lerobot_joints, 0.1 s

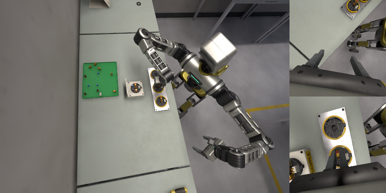R joints 119 38 -104 132 -61 94 -151, 261 -161 67, -16 -26 -95, -86 51 0, 11. L joints 122 74 -96 100 -55 99 -55, 379 306 177, 0 -42 -91, -100 -1 0, 84. Torso joints 298. Base. Camera 700 61 953, -29 -21 -93, -77 63 10
{"right_j1.pos": 118.8, "right_j2.pos": 37.8, "right_j3.pos": -104.0, "right_j4.pos": 131.5, "right_j5.pos": -61.4, "right_j6.pos": 94.2, "right_j7.pos": -150.9, "right_grip.pos": 10, "left_j1.pos": 122.0, "left_j2.pos": 74.0, "left_j3.pos": -96.2, "left_j4.pos": 100.5, "left_j5.pos": -54.6, "left_j6.pos": 99.0, "left_j7.pos": -55.0, "left_grip.pos": 76, "t1.pos": 297.5, "forward.pos": 0.0, "left.pos": 0.0, "turn_left.pos": 0.0}

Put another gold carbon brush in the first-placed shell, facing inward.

{"right_j1.pos": 118.6, "right_j2.pos": 37.8, "right_j3.pos": -104.1, "right_j4.pos": 131.7, "right_j5.pos": -61.5, "right_j6.pos": 94.0, "right_j7.pos": -150.7, "right_grip.pos": 0, "left_j1.pos": 122.0, "left_j2.pos": 74.0, "left_j3.pos": -96.2, "left_j4.pos": 100.5, "left_j5.pos": -54.6, "left_j6.pos": 99.0, "left_j7.pos": -55.1, "left_grip.pos": 76, "t1.pos": 297.5, "forward.pos": 0.1, "left.pos": 0.0, "turn_left.pos": 0.0}
